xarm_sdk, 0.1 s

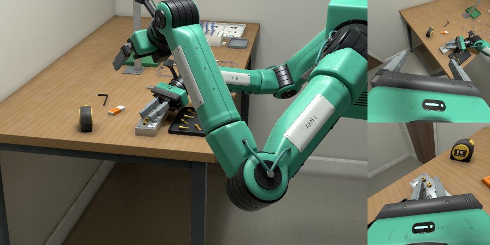R 644 73 844, 41 84 -37, 90 -44 0, 28. L 545 360 1110, 61 -48 -63, -59 -81 5, 110. Camera 9 1623 1534, 29 -87 -39, -95 -32 1
right.set_servo_cartesian([644.2, 72.7, 843.8, 179.9, -68.2, 64.2])
right.set_gripper_position(218)
left.set_servo_cartesian([545.0, 360.4, 1110.3, 175.3, -50.6, -32.2])
left.set_gripper_position(850)

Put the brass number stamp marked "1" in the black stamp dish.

right.set_servo_cartesian([643.8, 72.7, 841.5, 179.8, -68.2, 64.2])
left.set_servo_cartesian([545.0, 360.7, 1110.2, 175.4, -50.6, -32.3])
